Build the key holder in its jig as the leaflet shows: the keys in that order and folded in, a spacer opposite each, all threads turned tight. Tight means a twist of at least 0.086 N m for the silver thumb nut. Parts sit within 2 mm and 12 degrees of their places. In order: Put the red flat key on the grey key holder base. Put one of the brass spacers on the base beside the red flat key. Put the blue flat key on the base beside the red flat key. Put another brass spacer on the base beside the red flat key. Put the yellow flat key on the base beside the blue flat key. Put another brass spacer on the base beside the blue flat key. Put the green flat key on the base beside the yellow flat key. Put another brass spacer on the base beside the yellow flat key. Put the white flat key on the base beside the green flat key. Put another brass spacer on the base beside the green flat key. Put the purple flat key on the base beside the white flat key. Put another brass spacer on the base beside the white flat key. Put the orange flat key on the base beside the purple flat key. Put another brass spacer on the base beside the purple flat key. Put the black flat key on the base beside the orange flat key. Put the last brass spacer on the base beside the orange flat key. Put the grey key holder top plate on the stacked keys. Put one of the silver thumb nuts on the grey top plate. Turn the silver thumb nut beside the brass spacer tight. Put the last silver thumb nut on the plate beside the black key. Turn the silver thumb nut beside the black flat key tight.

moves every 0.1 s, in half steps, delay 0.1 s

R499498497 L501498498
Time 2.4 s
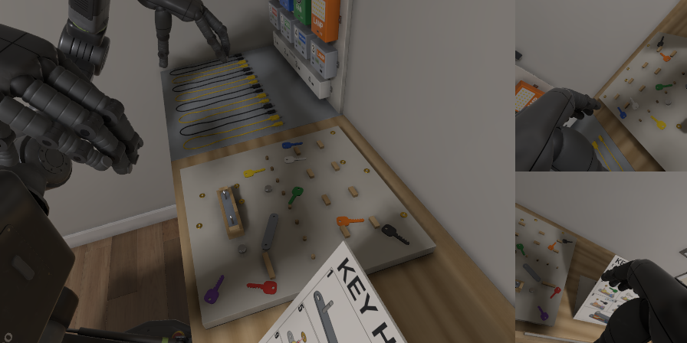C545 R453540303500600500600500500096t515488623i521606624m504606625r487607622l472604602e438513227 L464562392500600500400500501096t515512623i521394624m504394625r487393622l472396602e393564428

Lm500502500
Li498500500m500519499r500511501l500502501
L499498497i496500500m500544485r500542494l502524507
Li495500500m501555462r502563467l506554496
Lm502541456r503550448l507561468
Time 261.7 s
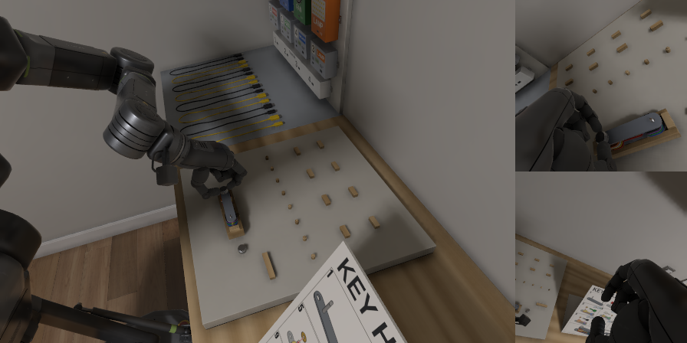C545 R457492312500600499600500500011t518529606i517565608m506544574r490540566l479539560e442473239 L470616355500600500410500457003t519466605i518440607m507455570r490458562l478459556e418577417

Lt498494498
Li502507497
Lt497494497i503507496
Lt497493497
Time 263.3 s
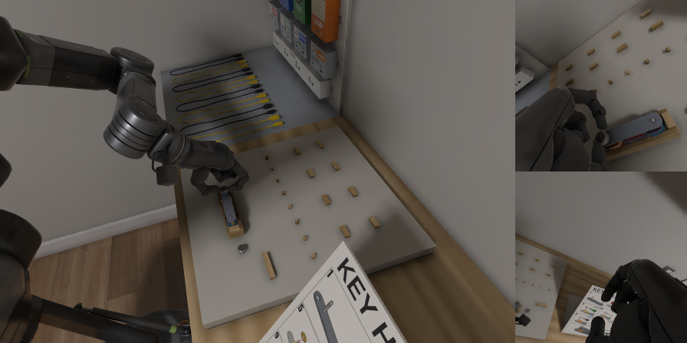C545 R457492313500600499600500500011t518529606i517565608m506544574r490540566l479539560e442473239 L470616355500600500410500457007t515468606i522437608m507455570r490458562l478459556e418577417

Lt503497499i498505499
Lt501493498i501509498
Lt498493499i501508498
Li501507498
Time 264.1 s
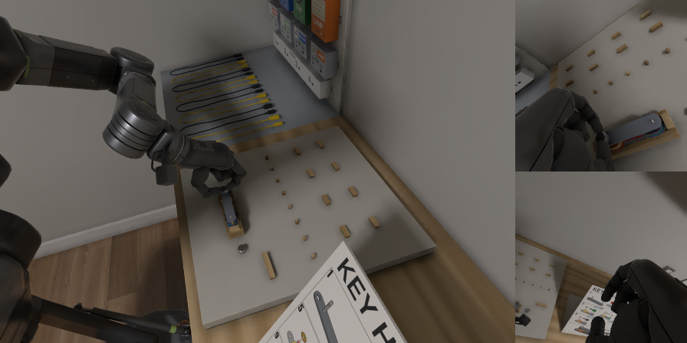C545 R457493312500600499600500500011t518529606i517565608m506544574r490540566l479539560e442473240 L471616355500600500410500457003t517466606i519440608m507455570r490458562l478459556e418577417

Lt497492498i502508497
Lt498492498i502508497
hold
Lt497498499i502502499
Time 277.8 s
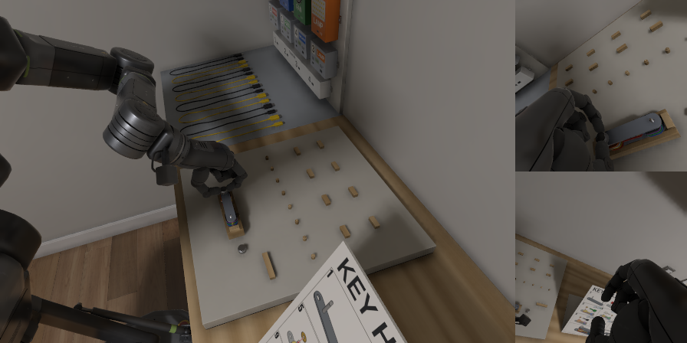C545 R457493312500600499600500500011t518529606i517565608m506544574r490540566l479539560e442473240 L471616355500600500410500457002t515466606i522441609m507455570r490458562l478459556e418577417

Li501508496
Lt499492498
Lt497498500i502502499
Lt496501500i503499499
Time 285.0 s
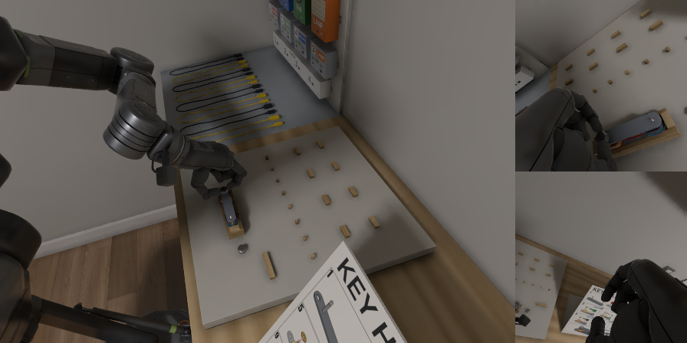C545 R457492312500600499600500500011t518529606i517565608m506544574r490540566l479539560e442473239 L470616355500600500410500457004t519466605i518439607m507455570r490458562l478459556e418577417

Lt498494498i501507498
Lt497494498i502507497
Li503507497
Lt496493498
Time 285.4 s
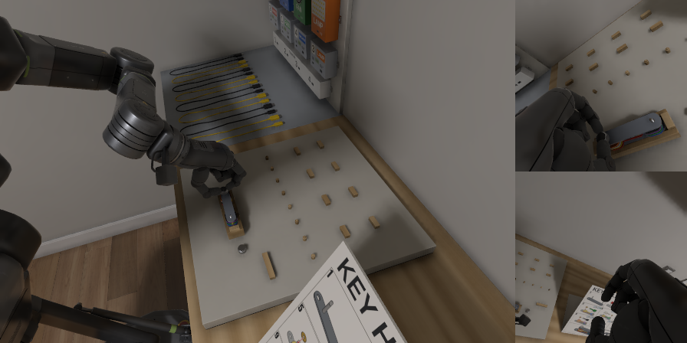C545 R457492312500600499600500500011t518529606i517565608m506544574r490540566l479539560e442473240 L470616355500600500410500457003t517466606i519440608m507455570r490458562l478459556e418577417

Li503508497
Lt497492498
Lt498492497i501509496
Lt499492497
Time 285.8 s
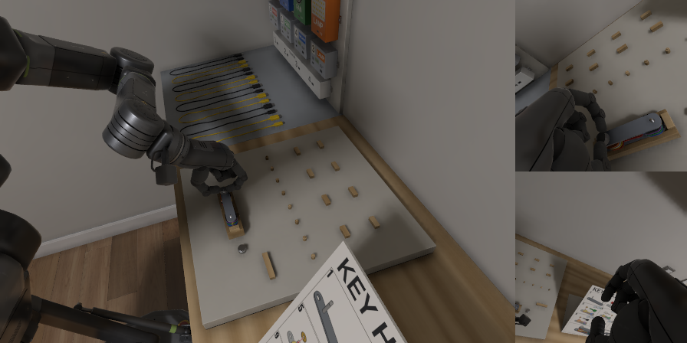C545 R457492312500600499600500500011t518529606i517565608m506544574r490540566l479539560e442473240 L470616355500600500410500457001t513465607i525442608m507455570r490458562l478459556e418577417

Lt497499499i502501499
Lt496502500i503498500
Li502497500
Lt500503500i499495500
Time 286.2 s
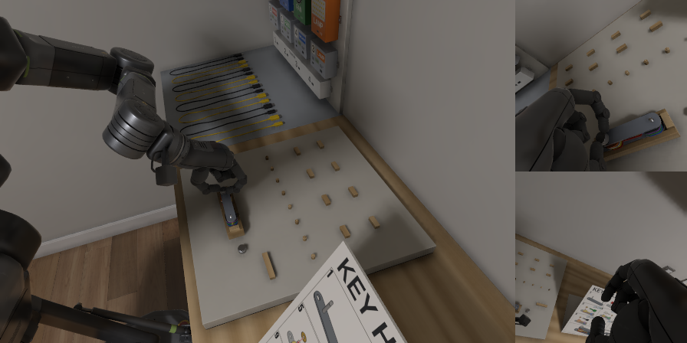C545 R457492312500600499600500500011t518529606i517565608m506544574r490540566l479539560e442473240 L470616355500600500410500457000t509464606i528443608m507455570r490458562l478459556e418577417

Lt506503500i494495500
Lt510503500i491496500
Lt510503500i491498500
Lt506500499i495502499
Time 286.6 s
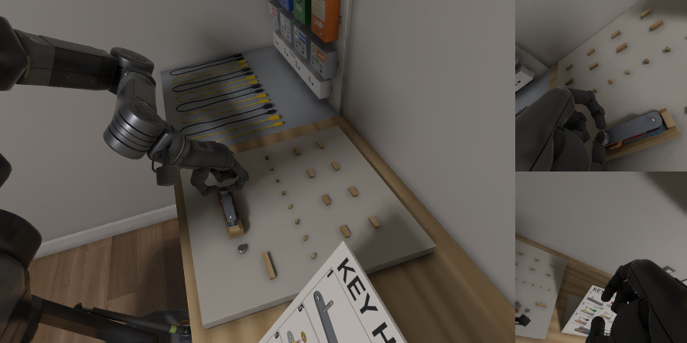C545 R457492312500600499600500500011t518529606i517565608m506544574r490540566l479539560e442473239 L470616355500600500410500457007t515468606i521437608m507455570r490458562l478459556e418577417

Lt503496499i499506499
Lt500493498i501509498
Lt499493499i501508498
Lt498494498
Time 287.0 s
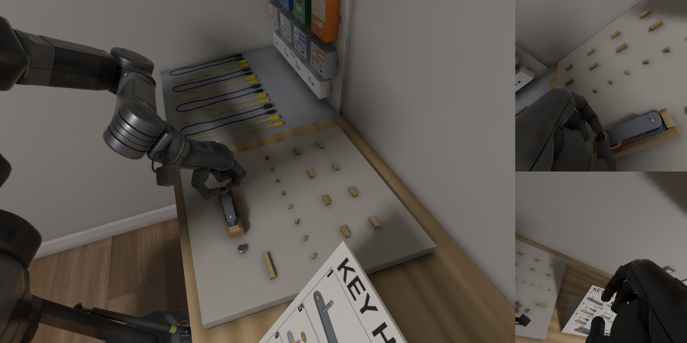C545 R457492312500600499600500500011t518529606i517565608m506544574r490540566l479539560e442473239 L470616355500600500410500457004t519467606i518440608m507455570r490458562l478459556e418577417

Lt498494498i502507497
Lt497494498i503507497
Lt497493497
Lt497493497i503508496
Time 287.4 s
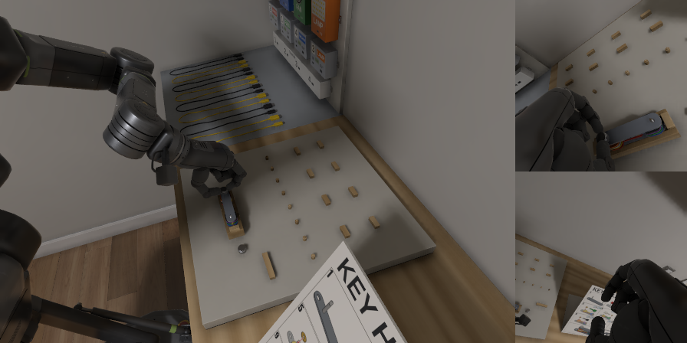C545 R457493312500600499600500500011t518529606i517565608m506544574r490540566l479539560e442473240 L470616355500600500410500457003t517466606i520440609m507455570r490458562l478459556e418577417

Lt497492497i502508496
Li502509496
Lt498492498i500508497
Lt497498500i502502499
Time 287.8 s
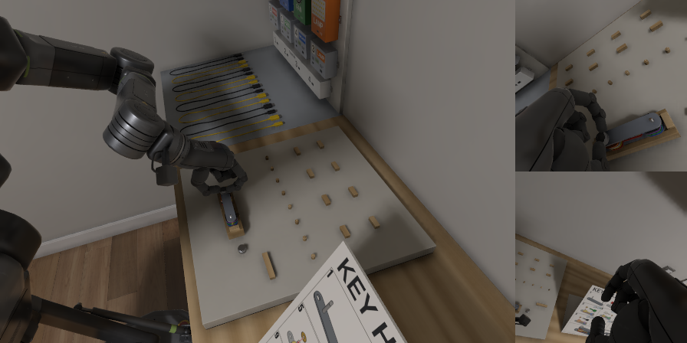C545 R457492312500600499600500500011t518529606i517565608m506544574r490540566l479539560e442473240 L470616355500600500410500457001t512465606i525442608m507455570r490458562l478459556e418577417

Lt496501500i502499500
Lt496502500i503497500
Lt499503500i501496500
Lt504503500i496495500
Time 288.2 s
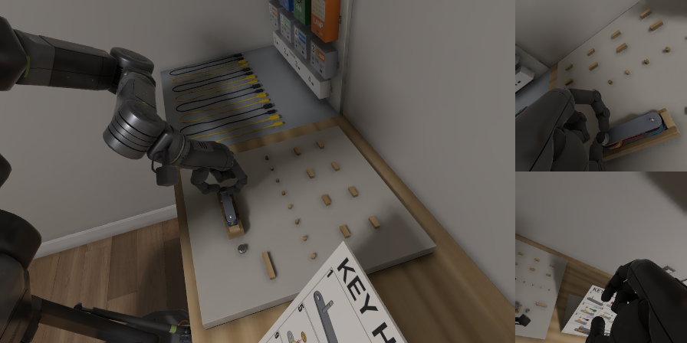C545 R457493313500600499600500500011t518529606i517565608m506544574r490540566l479539560e442473240 L470616355500600500410500457001t508465606i528442608m507455570r490458562l478459556e418577417

Lt509503500i491496500
Lt511503500i490497500
Lt508501499i494500499
Lt504498499i498504499
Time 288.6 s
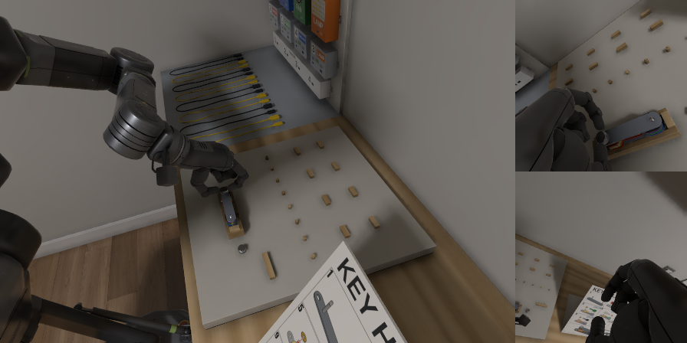C545 R457492312500600499600500500011t518529606i517565608m506544574r490540566l479539560e442473239 L470616355500600500410500457007t516468606i521437608m507455570r490458562l478459556e418577417

Lt501494498i501508498
Lt500492498i501509498
Lt498494499
L499500497t498494498
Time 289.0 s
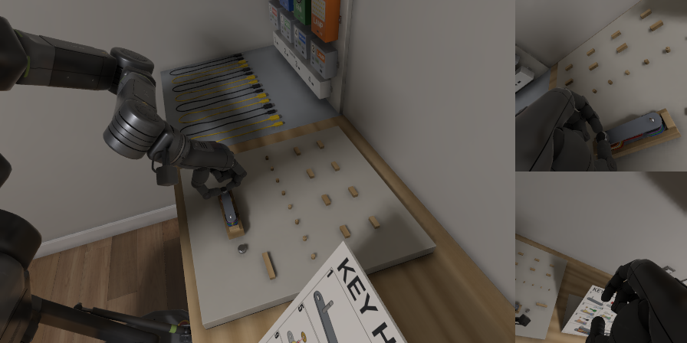C545 R457492313500600499600500500011t518529606i517565608m506544574r490540566l479539560e442473239 L470616355500600500410500457004t519467606i519440608m507455570r490458562l478459556e418577417

Lt497494497i502507497
Lt497493497i503507497
Li503507497
Lt497492498i503508497
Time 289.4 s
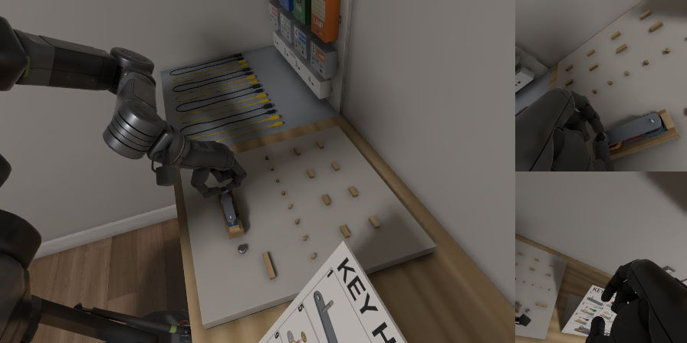C545 R457493312500600499600500500011t518529606i517565608m506544574r490540566l479539560e442473240 L471616355500600500410500457003t516466606i520441608m507455570r490458562l478459556e418577417

Li502508497
Lt498492498i501508497
Li499508497
Lt496500500i502500500
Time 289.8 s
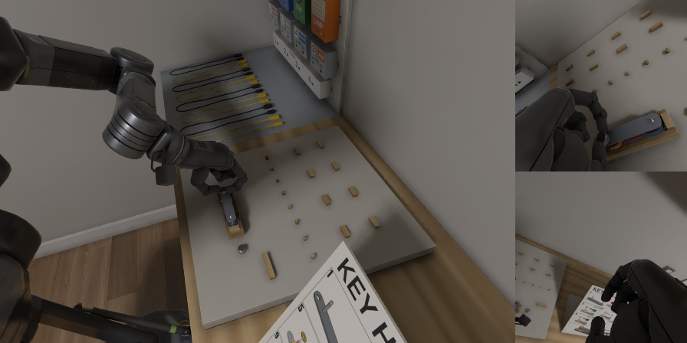C545 R457492312500600499600500500011t518529606i517565608m506544574r490540566l479539560e442473240 L470616355500600500410500457000t511464606i526443608m507455570r490458562l478459556e418577417

Lt496502500i503497500
hold
Lt502503500i499495500
Lt508503499i494495499
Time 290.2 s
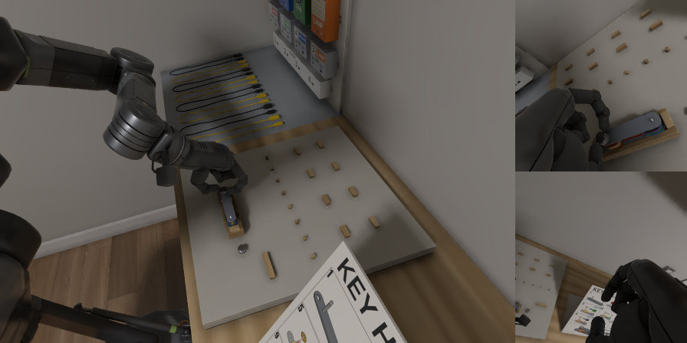C545 R457493313500600499600500500011t518529606i517565608m506544574r490540566l479539560e442473240 L470616355500600500410500457002t507465606i529441608m507455570r490458562l478459556e418577417

Lt511503499i490496499
Lt509502500i492499500
Lt505499500i496503500
Lt501496499i499507499
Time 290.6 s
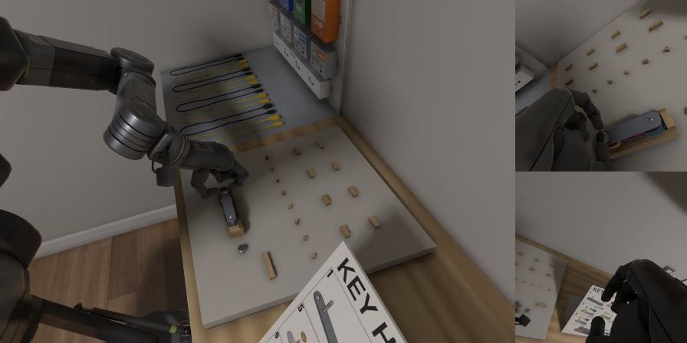C545 R457492312500600499600500500011t518529606i517565608m506544574r490540566l479539560e442473239 L470616355500600500410500457007t518468605i520436607m507455570r490458562l478459556e418577417

Lt500493498i500509498
Lt499494499i501507498
Lt498494498
Li502507497
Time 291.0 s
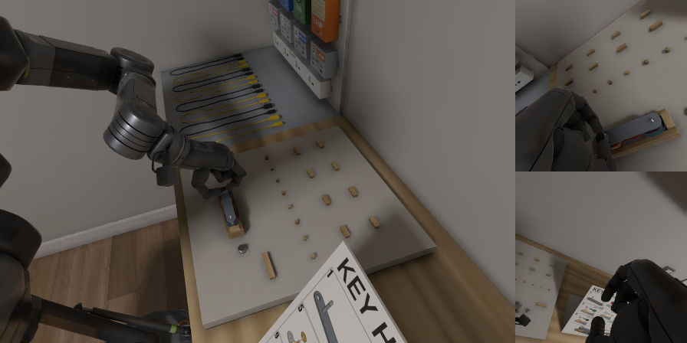C545 R457492312500600499600500500011t518529606i517565608m506544574r490540566l479539560e442473239 L470616355500600500410500457003t519466606i518440608m507455570r490458562l478459556e418577417

Lt497494498i503507497
Lt497493498
Lt496493498i503508497
Lt497492497
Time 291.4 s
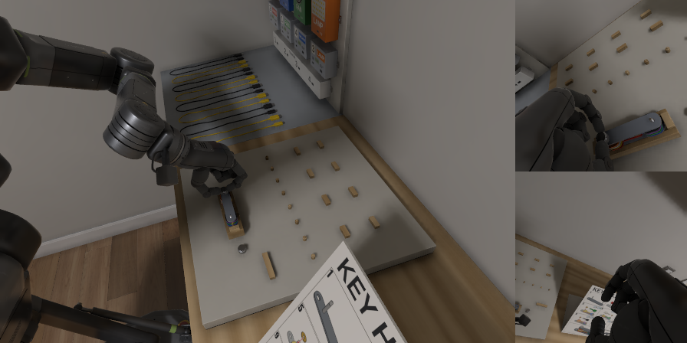C545 R457492312500600499600500500011t518529606i517565608m506544574r490540566l479539560e442473239 L470616355500600500410500457003t515466606i522440609m507455570r490458562l478459556e418577417

Lt498492497i501509496
hold
Lt497499500i502502499
Lt496502500i503499499
